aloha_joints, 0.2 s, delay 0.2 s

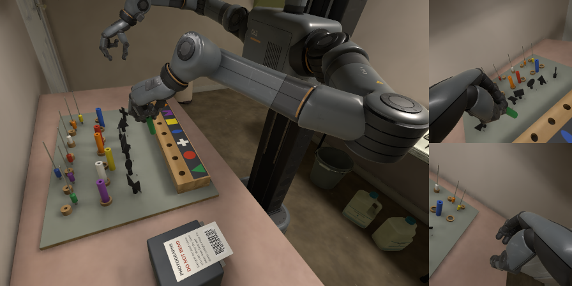R joints 27 96 -21 102 -98 59 -153, 558 -368 1021, 0 1 -100, 99 -10 0, 34, tips 16 21 123, 26 72 124, 6 73 125, -13 40 67. L joints 52 74 -51 133 59 -59 68, 530 87 1006, -5 -29 -96, -97 22 -1, 0, tips 14 -38 122, 23 -43 121, 6 -62 126, -14 -43 56. Torso joints 626. Base. Camera 621 606 1315, -40 -69 -60, -90 43 10
[0.904, 1.283, -0.892, 2.316, 1.031, -1.029, 1.193, 0.00, 0.014, -0.038, 0.122, 0.023, -0.043, 0.121, 0.006, -0.062, 0.126, -0.014, -0.043, 0.056, 0.473, 1.671, -0.372, 1.773, -1.709, 1.033, -2.666, 0.36, 0.016, 0.021, 0.123, 0.026, 0.072, 0.124, 0.006, 0.073, 0.125, -0.013, 0.040, 0.067, 0.626, 0.000, 0.000, 0.000]

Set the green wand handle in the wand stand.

[0.729, 1.672, -0.811, 2.398, 1.452, -0.693, 0.657, 0.00, 0.022, -0.073, 0.105, 0.022, -0.034, 0.116, 0.006, -0.034, 0.109, -0.013, -0.043, 0.056, 0.478, 1.669, -0.372, 1.770, -1.709, 1.038, -2.668, 0.36, 0.017, 0.021, 0.123, 0.026, 0.072, 0.124, 0.006, 0.073, 0.125, -0.013, 0.040, 0.067, 0.624, 0.000, 0.000, 0.000]
